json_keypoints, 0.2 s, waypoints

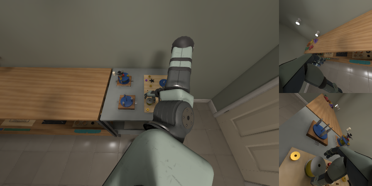R 257 -434 65, -1 0 -100, 100 9 -1, 69, tips 13 -2 104, 20 80 105, 6 80 105, -8 34 55. L 511 277 422, 0 0 -100, -100 0 0, 81, tips 13 10 103, 18 -89 104, 3 -89 105, -11 -90 102. Base. Head -54 55. Camera 95 -59 735, 33 -46 -82, -81 -59 0
{"right": {"points": [258.3, -434.1, 184.8, 212.9, -438.3, 65.1, 301.9, -430.6, 64.5], "thumb": [12.5, -2.0, 104.4], "index": [19.6, 80.0, 105.1], "middle": [5.8, 80.0, 105.0], "ring": [-8.1, 33.8, 55.1]}, "left": {"points": [511.2, 276.5, 542.2, 460.7, 276.6, 422.3, 561.3, 276.6, 422.1], "thumb": [12.6, 10.3, 103.3], "index": [17.7, -89.0, 104.3], "middle": [3.4, -89.5, 105.3], "ring": [-10.6, -90.1, 102.1]}, "base": [0.0, 0.0, 0.000], "head": [-0.945, 0.961]}

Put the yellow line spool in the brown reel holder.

{"right": {"points": [258.6, -433.6, 180.6, 213.1, -438.1, 60.9, 302.5, -430.3, 60.3], "thumb": [12.6, -1.8, 104.3], "index": [19.6, 80.2, 105.1], "middle": [5.8, 80.2, 105.0], "ring": [-8.1, 33.8, 55.3]}}
